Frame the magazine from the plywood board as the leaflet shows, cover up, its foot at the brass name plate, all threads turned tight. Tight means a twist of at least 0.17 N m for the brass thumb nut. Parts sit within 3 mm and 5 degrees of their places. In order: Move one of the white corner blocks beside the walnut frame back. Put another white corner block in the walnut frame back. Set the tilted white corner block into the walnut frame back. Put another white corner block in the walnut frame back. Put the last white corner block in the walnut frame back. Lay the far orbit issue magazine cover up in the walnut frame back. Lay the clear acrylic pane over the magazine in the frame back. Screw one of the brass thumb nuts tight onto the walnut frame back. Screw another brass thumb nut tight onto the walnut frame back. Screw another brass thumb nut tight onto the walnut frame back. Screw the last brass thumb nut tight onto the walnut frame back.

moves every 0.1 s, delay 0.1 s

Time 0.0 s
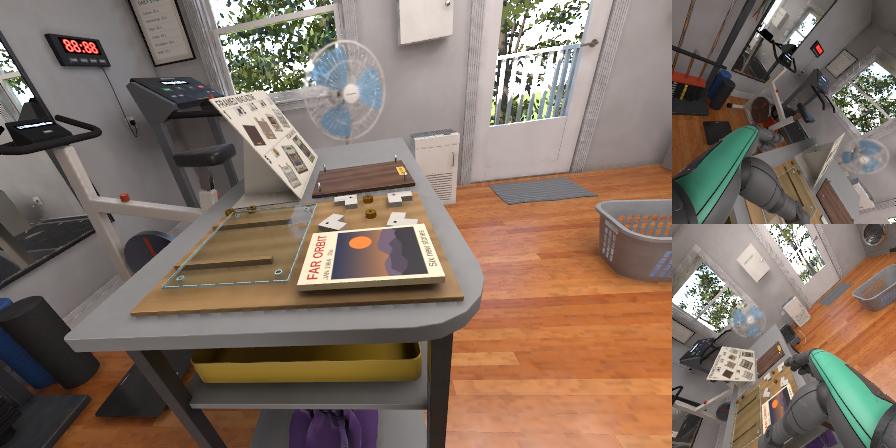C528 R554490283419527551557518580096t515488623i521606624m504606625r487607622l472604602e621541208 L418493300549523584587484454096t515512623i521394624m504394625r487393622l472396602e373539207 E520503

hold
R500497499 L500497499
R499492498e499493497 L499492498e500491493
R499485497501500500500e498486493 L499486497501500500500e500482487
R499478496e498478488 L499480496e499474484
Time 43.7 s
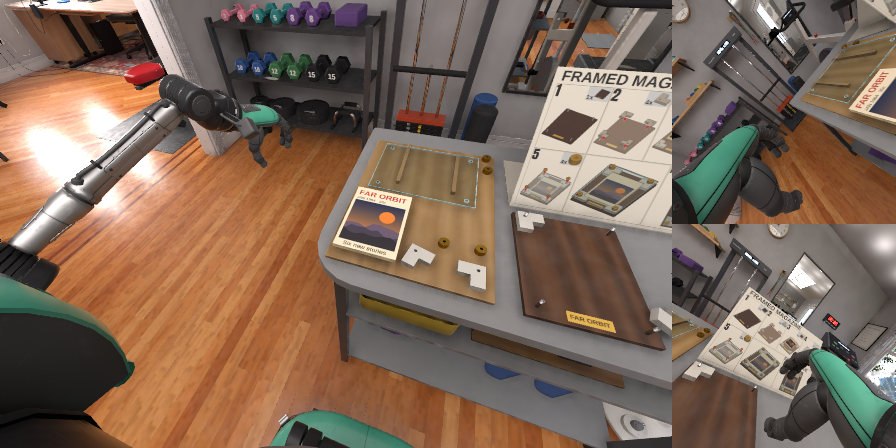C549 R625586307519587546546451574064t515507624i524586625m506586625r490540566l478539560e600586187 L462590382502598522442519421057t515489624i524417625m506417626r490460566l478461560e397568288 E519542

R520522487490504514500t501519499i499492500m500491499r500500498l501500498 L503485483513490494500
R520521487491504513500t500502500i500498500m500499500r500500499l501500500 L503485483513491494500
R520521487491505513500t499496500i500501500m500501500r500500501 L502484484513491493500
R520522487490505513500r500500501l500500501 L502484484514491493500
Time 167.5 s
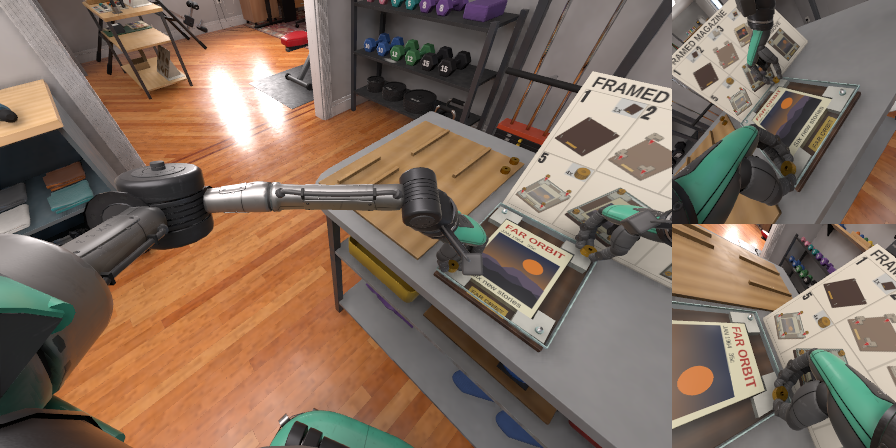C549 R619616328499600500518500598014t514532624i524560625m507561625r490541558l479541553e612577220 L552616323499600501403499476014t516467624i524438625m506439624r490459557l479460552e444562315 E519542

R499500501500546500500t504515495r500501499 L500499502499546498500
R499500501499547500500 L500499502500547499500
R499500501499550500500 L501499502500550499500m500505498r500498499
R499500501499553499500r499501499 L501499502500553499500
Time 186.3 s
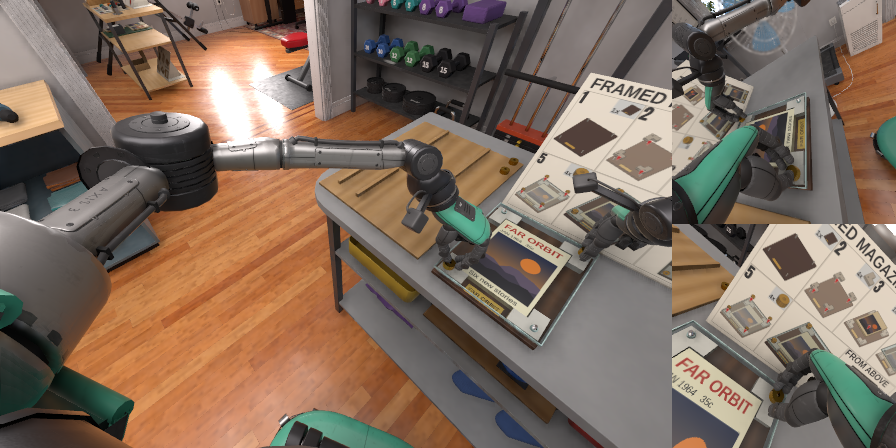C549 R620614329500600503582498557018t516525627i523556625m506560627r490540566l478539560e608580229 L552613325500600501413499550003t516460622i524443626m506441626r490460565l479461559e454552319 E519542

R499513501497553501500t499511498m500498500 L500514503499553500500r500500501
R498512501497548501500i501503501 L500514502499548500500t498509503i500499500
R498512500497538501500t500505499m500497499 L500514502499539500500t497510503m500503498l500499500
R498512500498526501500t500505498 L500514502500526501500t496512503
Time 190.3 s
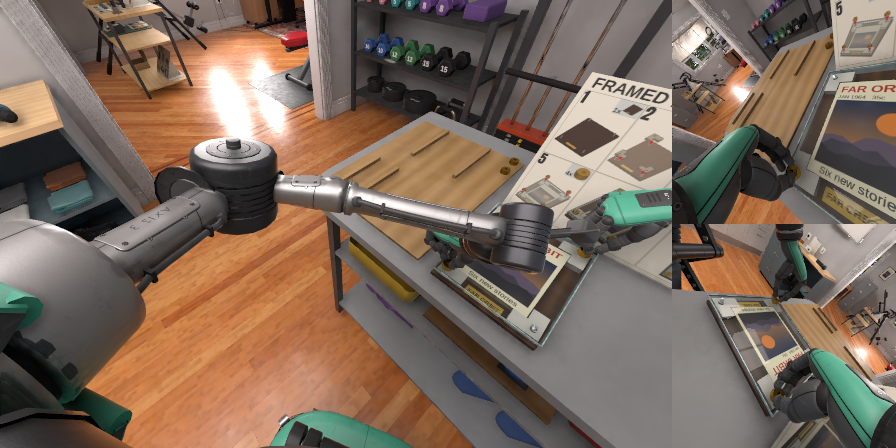C549 R619612327499600501406499533006t515537625i524558625m506558626r490540566l479539560e608563248 L551612324500600500509500400006t515464624i524443625m506443625r490460566l478461560e469556314 E519542

R500500499 L500501499
R501501499 L500502499
R501504499 L500504499
R500506500 L500506499
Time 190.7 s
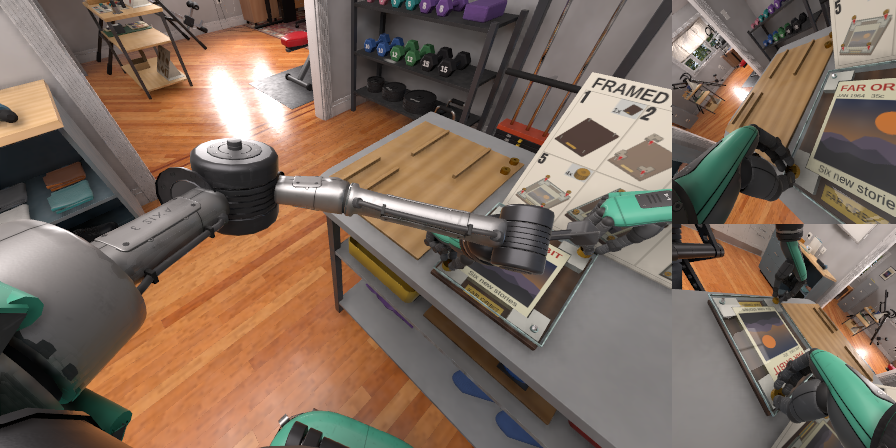C549 R620613327500600501406499533006t515537625i524558625m506558626r490540566l479539560e608563248 L551613323500600500509500400006t515464624i524443625m506443625r490460566l478461560e470556313 E519542

R499508500 L500508499
R500510500 L500510499
R502511500 L500512499m501499502
R503512500498502500500 L500512499499501500500i500499500m501498502
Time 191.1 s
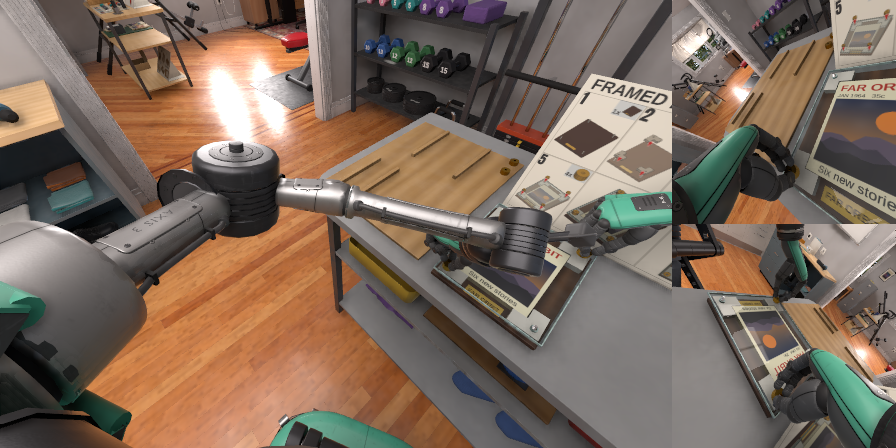C549 R620614328499600502406499533005t515536625i524558625m506555623r490540566l479539560e608564249 L552614324500600501509501400006t515464624i524443625m506444623r490460566l478461560e471556314 E519542

R503512500498510500500m501504503 L500512498498509501500m501498503
R503512499498520500500t501500499m501505504 L500512499498520501500t499499500m500497503e484497506
R503512499498534500500m501506504 L500512499498534501500m500497504e472492510
R503512499498545500500m501506505 L500512498499545501500m500496504e462490511
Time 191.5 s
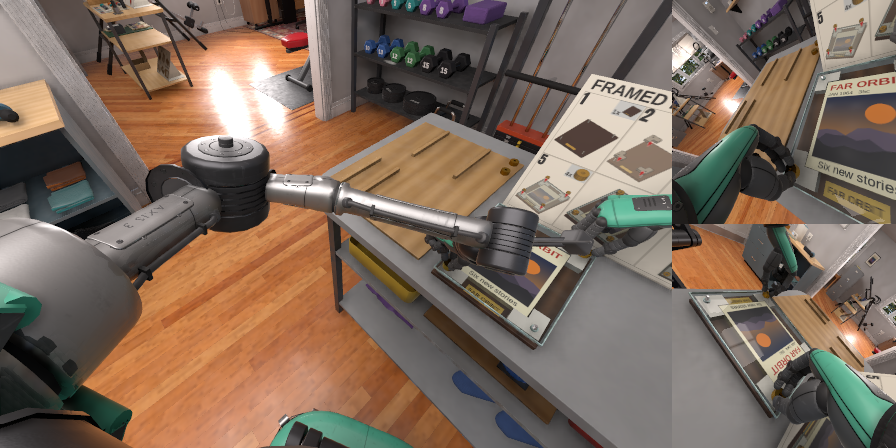C549 R620614328500600501413499550005t515536624i524558625m506554623r490540566l479539560e610566245 L552613324501600501491501400005t516464624i524443625m506445623r490460566l478461560e468555315 E519542

R503512499498552500500m501507506 L500512498499552501500m501495505e459490509
R503512498499553500500t499500500m500508506 L499512498498553501500t498500500i500500501m501494505e461490506
R503512498499553501500 L499512499498553500500e467489503
R503513499499552501500m500509506 L499513498498552500500t497500501m501493505e476487502
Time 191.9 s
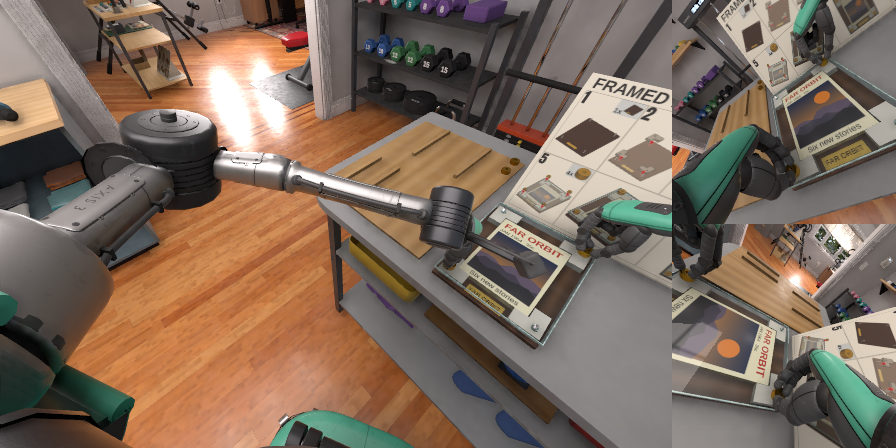C549 R619613328501600502467499594005t515536624i524558625m506555623r490540566l479539560e615572226 L552613324500600501428501430005t516463624i524442626m506445624r490460566l478461560e453549319 E519542

R504513499499546501500 L499513498498547501500m501492505e489484502
R504513499499541501500m500510506 L499513499498540501500t498501500m501491505e498487502
R504513499498538501500m500511507 L500513500499537501500
R504513499498537501500 L500512500499536500500t499502500i500501499m501490505
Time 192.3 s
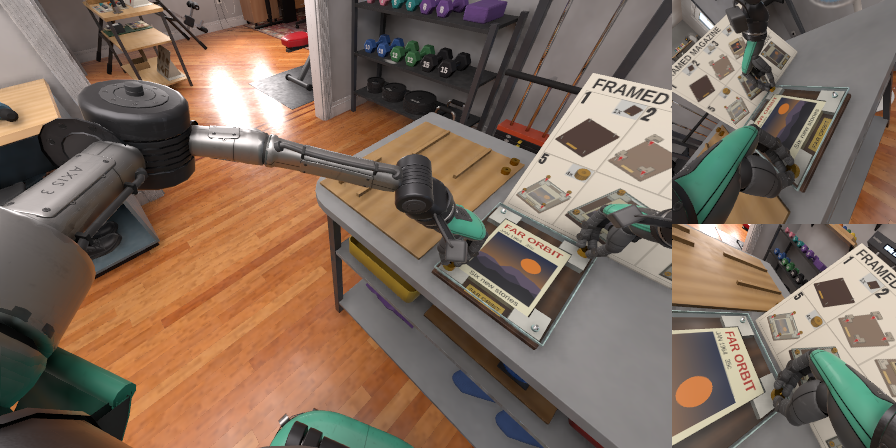C549 R619613328501600502528497596005t515536624i524558625m506555623r490540566l479539560e616573219 L552613324500600501401501486004t514463625i524442626m506446624r490460566l478461560e447542320 E519542

R504513498498537501500m501512507 L500512500499536501500m501489505
R504513498498539502500m501513507 L501512501499538501500m501488505e512536494
R503514499498545502500 L501511501499544501500t500501500m501487506e524537492
R502514500498550502500m500514507 L500511502499550501500m501486506e537526491
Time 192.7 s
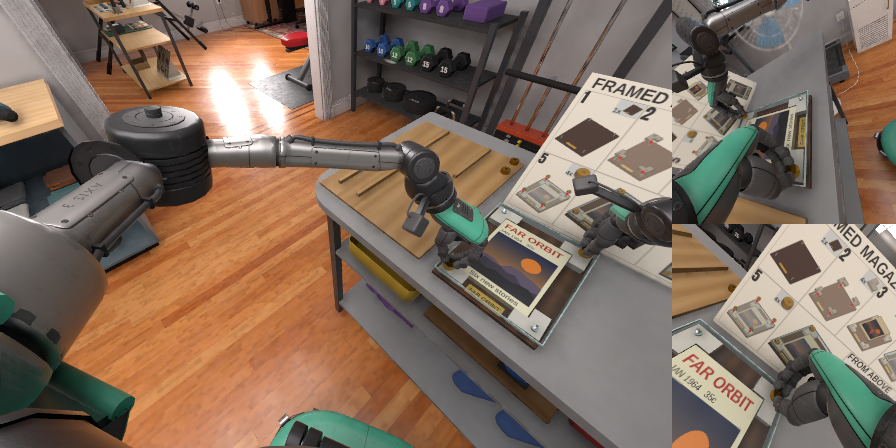C549 R619613329500600502573498568006t515536624i524558625m506555624r490540566l479539560e611579225 L552614325501600501407500537005t514464625i524442625m506447624r490460566l478461560e450548319 E519542

R501514500498552501500 L501511502500553501500m501485507e550512490
R501514499498550501500m500515506 L502511501500551501500t500501500i500502500e556504488
R501514499498542502500m501515506 L502511501500542501500i500503500m501484507
R500515499498531502500m501514506 L501511501500531502500m501482507
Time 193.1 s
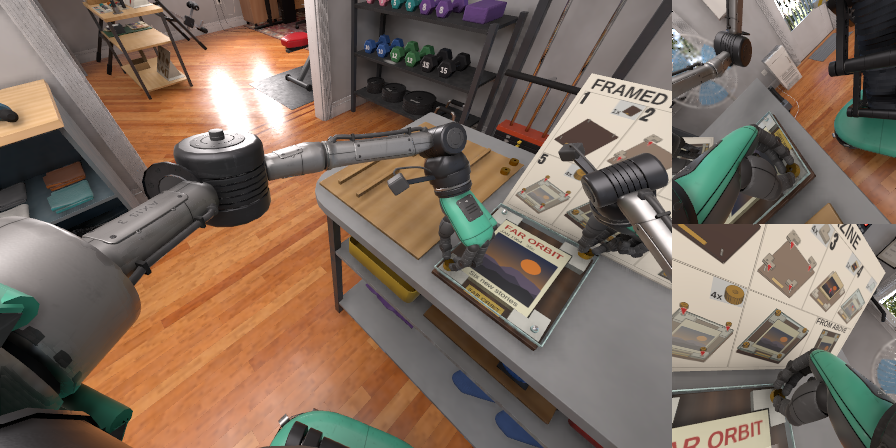C549 R619613329501600502600499506007t515536624i524558625m506557625r490540566l479539560e601582241 L553614325501600500454501589006t514465625i524441626m506447624r490460566l478461560e467554316 E519542

R500514498498517501500 L501511501500517502500i500504499
R500515498499507501500 L500512501t501499500m501482506
L499512502501502501500m501481506
Lm501480506
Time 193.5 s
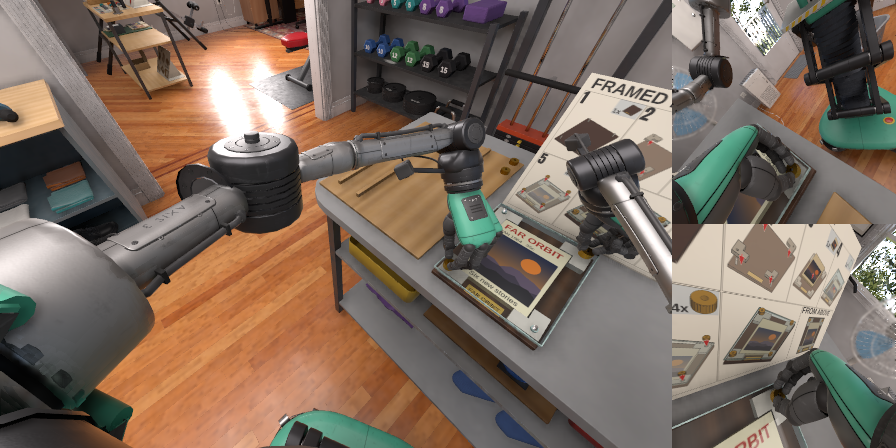C549 R619613329501600502599499484007t515536624i524558625m507558625r490540566l479539560e595581249 L553613324501600499473501596006t515465625i524442626m506446624r490460566l478461560e478553312 E519542

Rm500512506 Li500504499m501480507
Lt500499500m501480507
Li499504499m501480507
Li499504499
R500513498m500511506 L499510501m501479507
R500508498 L500506501
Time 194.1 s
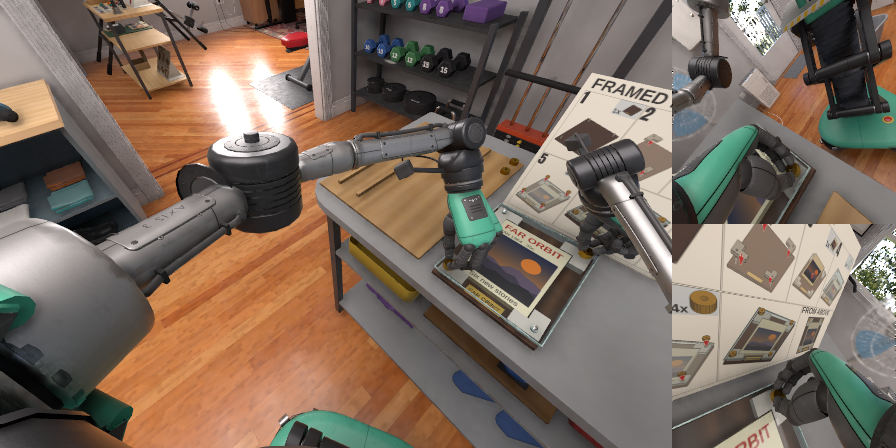C549 R619613329502600501599499484007t515536624i524558625m507558625r490540566l479539560e595581249 L553613325501600500473500596006t515464625i524442626m506444624r490460566l478461560e478553312 E519542

R500504498m499511506 L500502501
R501501498 L500500501i499505499m501480507
R502500498499498501500m500509504 L500498500500498501500
R502500497499490501500m500507503 L500498499500489500500i499502500m500502500
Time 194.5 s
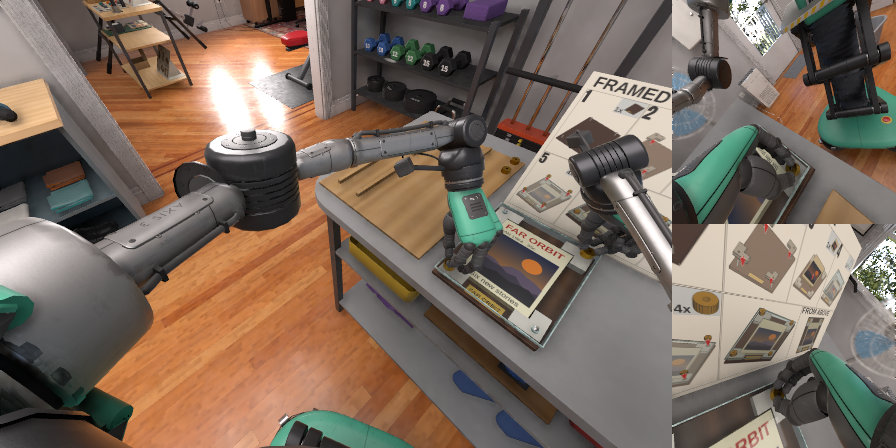C549 R618612328500600500599500485009t515536624i524558625m506561628r490540566l479539560e595581248 L552613324500600500473500596013t515464625i524445625m507426631r490460566l478461560e477552312 E519542

R501501498500478501500m500505502 L499498500500478500500i500498500m499516495
R500501498501464500500m500494497e523501466 L498500500500464500500i500497501m499516495e456501512
R500500499501453500500m500491495 L498500499500453500500i501497500m500509496
R500500498500448500500 L497500498499448500500m500504498
